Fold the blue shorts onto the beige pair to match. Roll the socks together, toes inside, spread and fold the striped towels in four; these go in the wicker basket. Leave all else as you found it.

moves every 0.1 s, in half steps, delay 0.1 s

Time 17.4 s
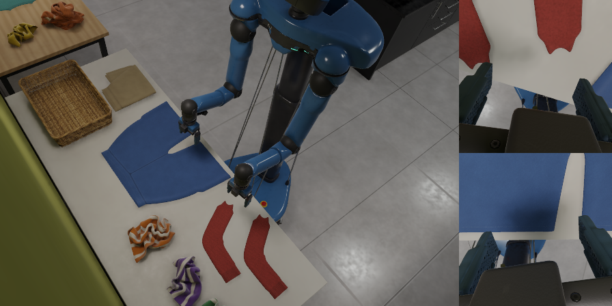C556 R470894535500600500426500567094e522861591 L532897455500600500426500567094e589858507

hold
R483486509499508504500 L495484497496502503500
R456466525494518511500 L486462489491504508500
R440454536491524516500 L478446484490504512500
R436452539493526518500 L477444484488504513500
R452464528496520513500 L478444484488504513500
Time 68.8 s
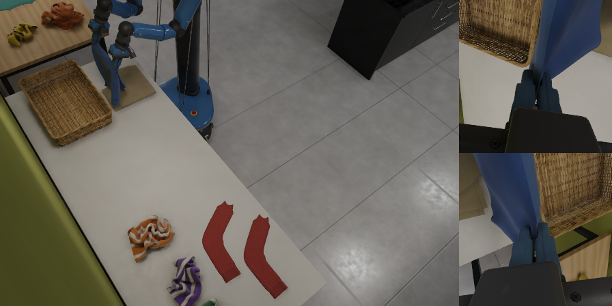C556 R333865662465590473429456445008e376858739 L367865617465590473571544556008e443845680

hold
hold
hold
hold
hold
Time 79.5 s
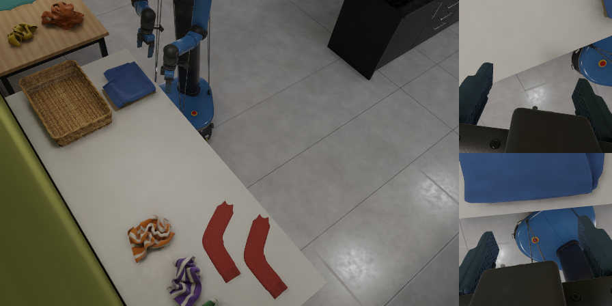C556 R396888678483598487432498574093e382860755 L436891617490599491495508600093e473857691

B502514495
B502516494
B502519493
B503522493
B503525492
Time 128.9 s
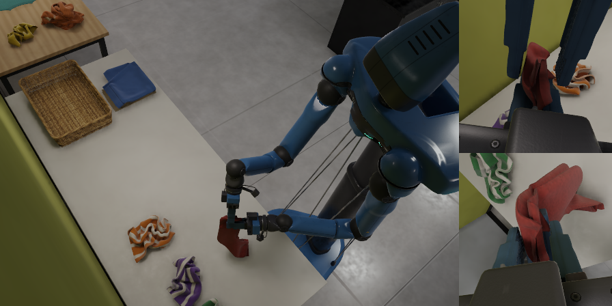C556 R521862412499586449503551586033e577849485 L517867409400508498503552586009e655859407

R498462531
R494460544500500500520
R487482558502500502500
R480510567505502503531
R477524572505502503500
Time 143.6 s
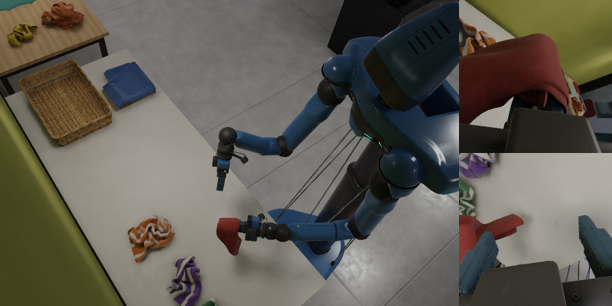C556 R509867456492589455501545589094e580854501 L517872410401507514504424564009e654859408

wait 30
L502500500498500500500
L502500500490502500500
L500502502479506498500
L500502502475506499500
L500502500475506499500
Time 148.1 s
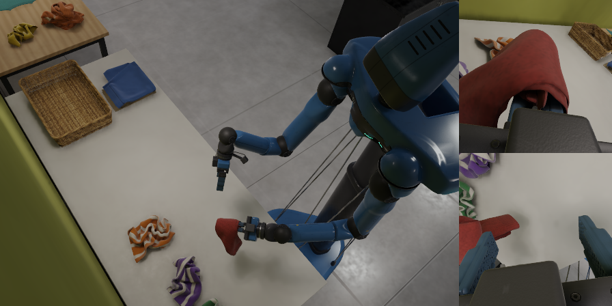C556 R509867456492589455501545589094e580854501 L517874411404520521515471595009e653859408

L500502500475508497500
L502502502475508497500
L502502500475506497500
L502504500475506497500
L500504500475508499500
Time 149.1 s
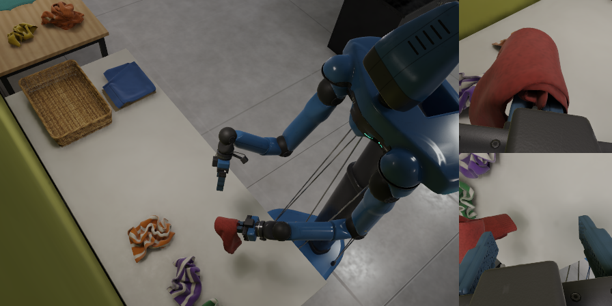C556 R509867456492589455501545589094e580854501 L517876411409535520527516595009e650860408

L500502500475508497500
L502502500475506497500
L502502500477506496500
L500502500479508496500
L500502500485504497500
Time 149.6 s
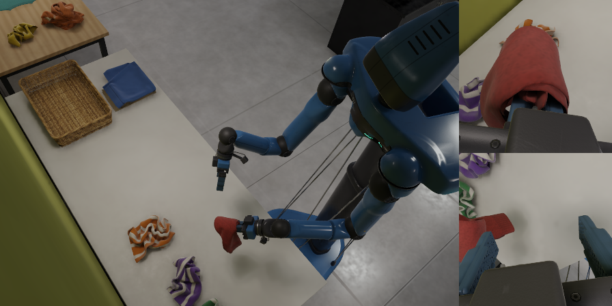C556 R509867456492589455501545589094e580854501 L517877411411542518535536586009e649860408

hold
hold
hold
hold
hold
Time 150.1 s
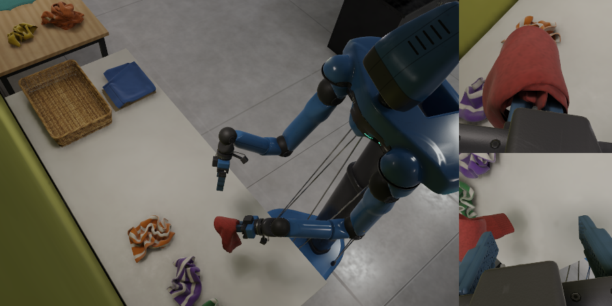C556 R509867456492589455501545589094e580854501 L517877411412544517536540585009e648860408

hold
hold
hold
hold
hold
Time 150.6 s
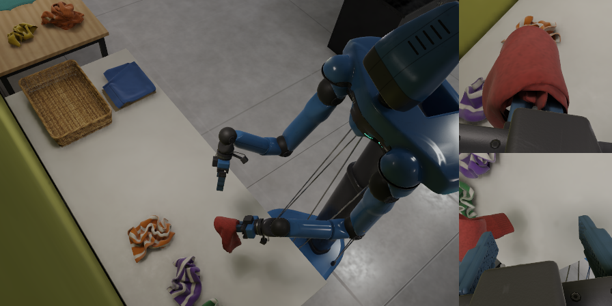C556 R509867456492589455501545589094e580854501 L517877411412544517536540585009e648860408

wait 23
L500500500480510504500
L500500500463520507500
L500498500457522508500
L502498500455522509500
L502500500455522509500
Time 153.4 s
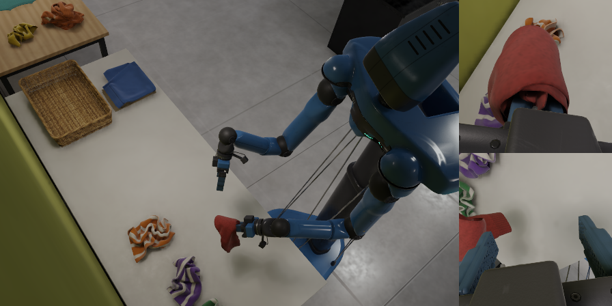C556 R509867456492589455501545589094e580854501 L517877411412544517542559569009e648860408

L500500500457522508500
L500500500457522508500
L500498500457522508500
L500500500457522508500
L500500500455522509500
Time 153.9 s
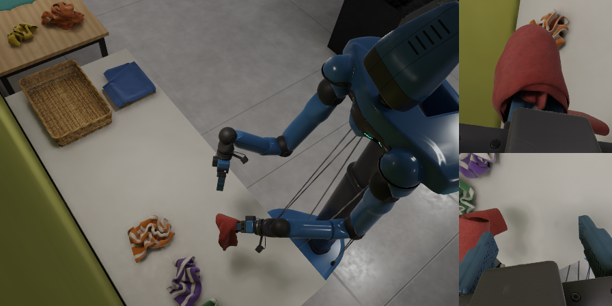C556 R509867456492589455501545589094e580854501 L517877410412544517547584528009e648860408

L500498500455522509500
L502498502456522506500
L502500502457522508500
L500500500455522509500
L500500500457522508500
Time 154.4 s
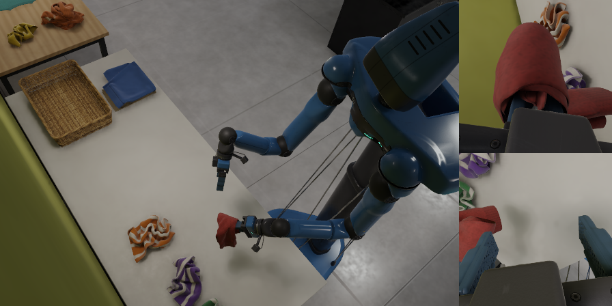C556 R509867456492589455501545589094e580854501 L517877411412544517541589481009e648860408

L500498500457522508500
L500498500455520509500
L500498500455522509500
L500500500457522508500
L500500500461520508500
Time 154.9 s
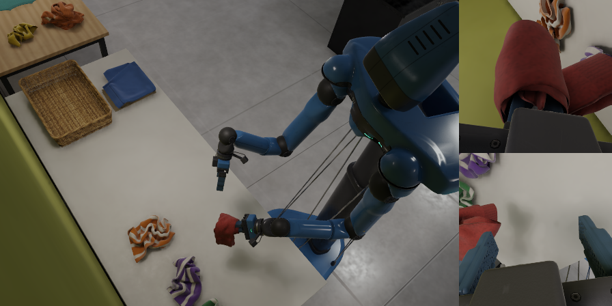C556 R509867456492589455501545589094e580854501 L517877411412544517526575439009e648860408

L500500500474512505500
hold
hold
hold
hold
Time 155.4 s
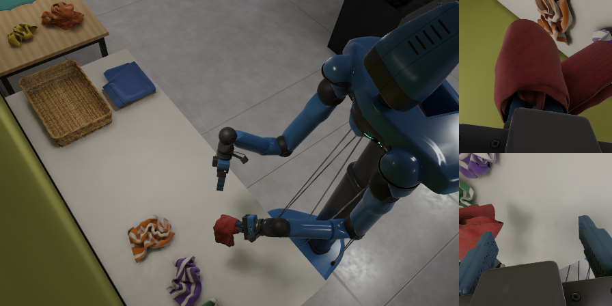C556 R509867456492589455501545589094e580854501 L517877410412544517516562423009e648860408

hold
hold
hold
hold
hold
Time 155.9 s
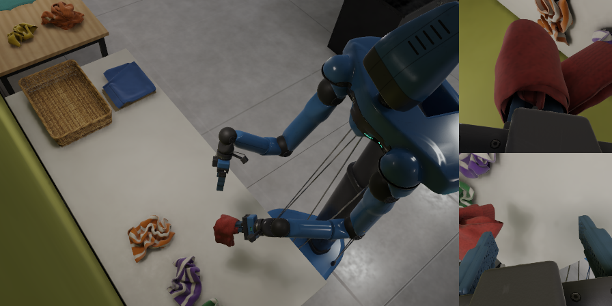C556 R509867456492589455501545589094e580854501 L517877410412544517517562424009e648860408

hold
hold
hold
L500498502489506504500
L500498500477510507500
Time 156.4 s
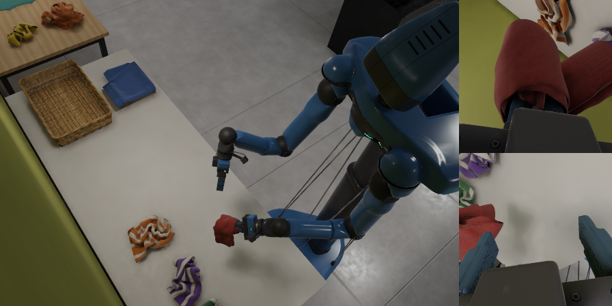C556 R509867456492589455501545589094e580854501 L517877410412544517517562424009e648860408

L502498500473512507500
L500498500473512509500
L500498500473510509500
L500498500473510509500
L500498500473510509500
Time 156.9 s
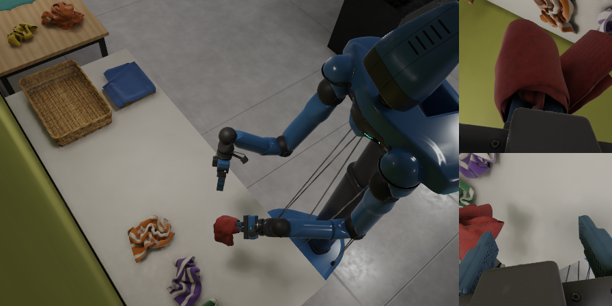C556 R509867456492589455501545589094e580854501 L517877411410541516504543410009e650860408

L500500500475510507500
L500498498475510507500
L500498498473510507500
L500498500473510507500
L500498500473510509500
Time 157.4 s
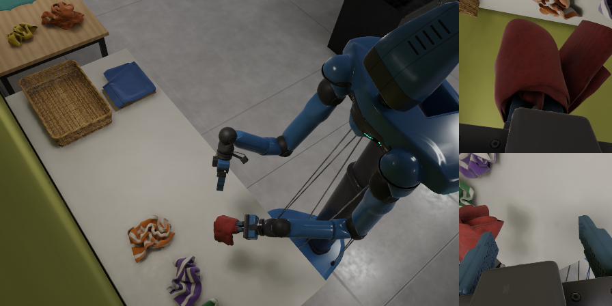C556 R509867456492589455501545589094e580854501 L517877410409538514492519402009e650860408

L500498500473508509500
L500498500473508507500
L500498500473510507500
L500500500473510507500
L500500500473508507500
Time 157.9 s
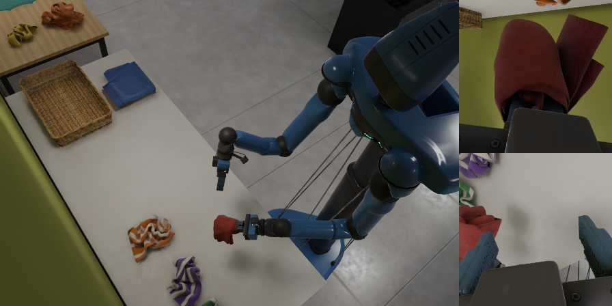C556 R509867456492589455501545589094e580854501 L517876410407534513483492402009e651860408

L500498500473508507500
L502498500473508507500
L502498500473508507500
L500498500471508508500
L498498500471506508500
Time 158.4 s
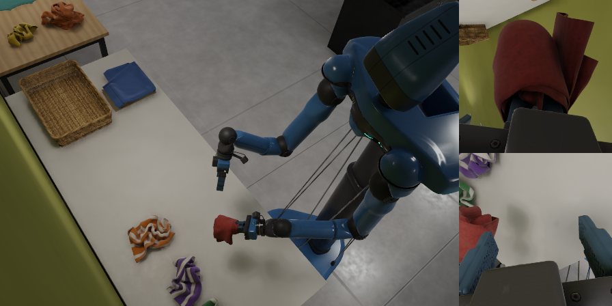C556 R509867456492589455501545589094e580854501 L517876410406531512477466409009e652859408

L500498500473506505500
L500498500473508505500
L500498500471508508500
L500498500471506508500
L500498500473506505500
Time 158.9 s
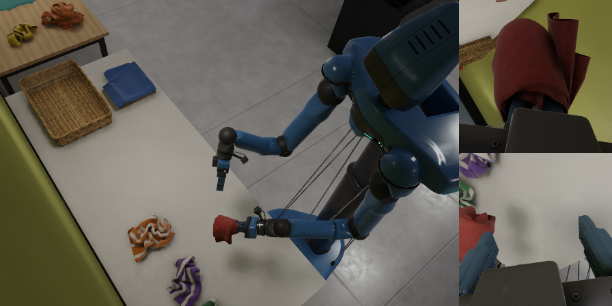C556 R509867456492589455501545589094e580854501 L517876410404528510475441423009e653859408

L500498500474506505500
L500498500485504505500
hold
hold
hold
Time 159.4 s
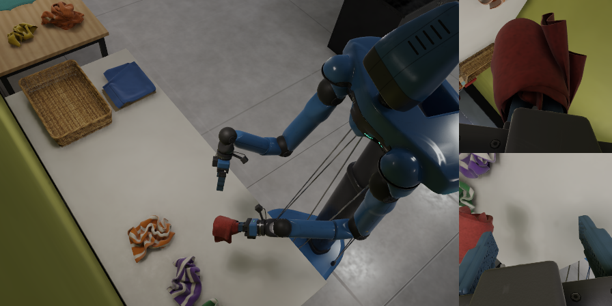C556 R509867456492589455501545589094e580854501 L517876410404525510475428436009e653859408

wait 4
R501498485499502496500
R502496469497502493500
R503496451496502489500
R502496438493502485500
R503494432493502485500
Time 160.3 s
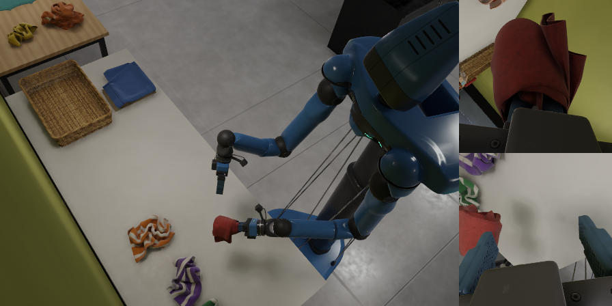C556 R509866450497588454505547588094e578853499 L517876410404525510475428436009e653859408

R505492434493504483500
R503492434493504483500
R503492434493502485500
R503494434493502485500
R504496436493504485500
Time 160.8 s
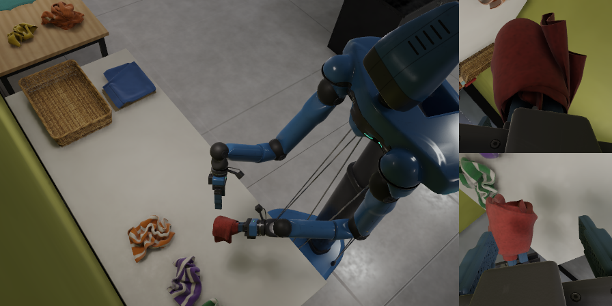C556 R510865431509585448515551585094e571848492 L517876410404525510475428436009e653859408

R505508442494504489500
R508522447495502493500
R510536457497500496500
R511546463
R512552465
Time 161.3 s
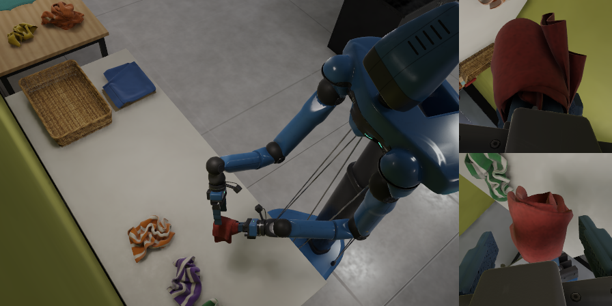C556 R511869415516581444522553582094e568845486 L517876410404525510475428436009e653859408

R510552466
R509542472
R506528480
R502514491
hold
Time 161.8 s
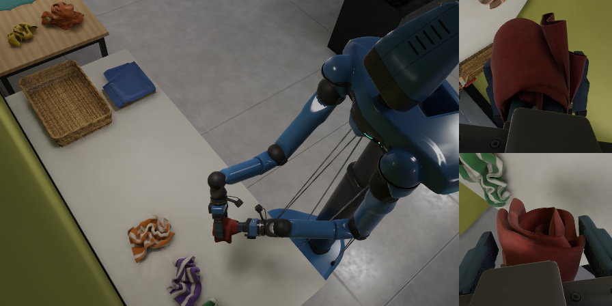C556 R514881407516581444522553582094e570846483 L517876410404525510475428436009e653859408

R500498500
hold
R500498500500500500497
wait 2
R502500500500500500496
hold
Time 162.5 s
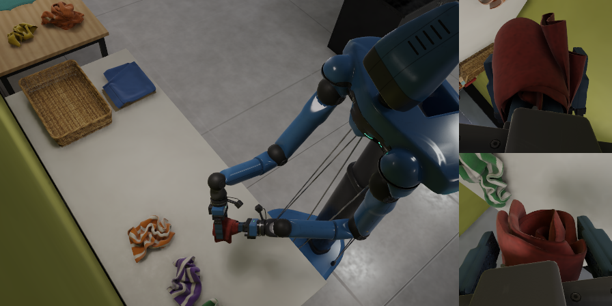C556 R513882407516581444522553582091e570845483 L517876410404525510475428436009e653859408

R500500500500500500497
hold
R500500500500500500497
hold
R500498502500500500497
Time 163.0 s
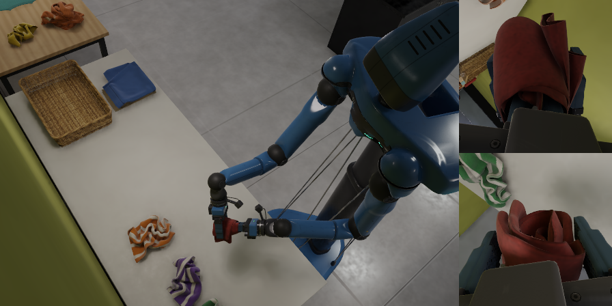C556 R514882406516581444522553582084e570845483 L517876410404525510475428436009e653859408

hold
R500500500500500500497
hold
R502498500500500500497
hold
